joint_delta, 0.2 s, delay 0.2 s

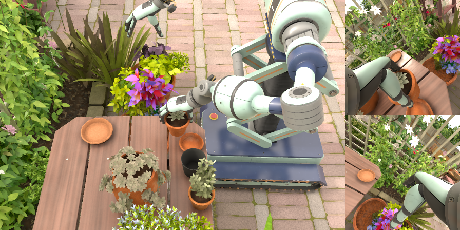R joints 111 4 -95 81 -105 82 -101, 584 93 916, 0 0 -100, 100 0 0, 96, tips 15 -12 123, 21 106 124, 4 106 125, -13 107 122. L joints -31 111 12 130 52 -38 65, 455 331 730, 0 0 -100, -99 15 0, 82, tips 15 1 125, 21 -97 127, 4 -95 125, -12 -93 122. Torso joints 190. Camera 446 1098 1738, 2 -61 -79, -100 -4 0

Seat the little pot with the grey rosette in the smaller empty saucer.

R499501499503499499502500 L759453227548500510423485t500483501i500508502m500511500r500500500 T501
